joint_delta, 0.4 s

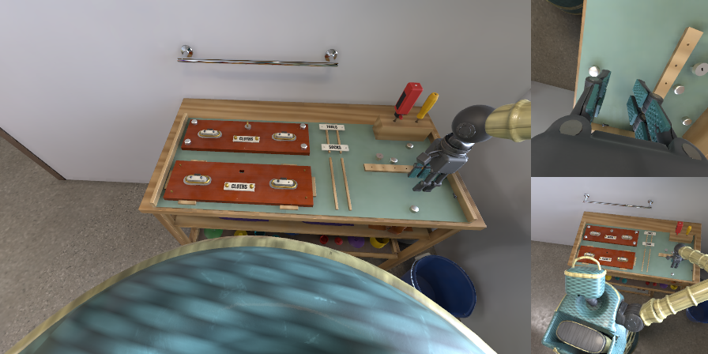R joints 136 47 17 118 -74 -48 -55, 623 -370 97, -1 0 -100, 99 17 -1, 40. Torso joints 664. Base. Camera 120 15 701, 55 13 -82, 22 -97 0

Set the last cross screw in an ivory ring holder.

R513560466431509469388500 T499 B500500500
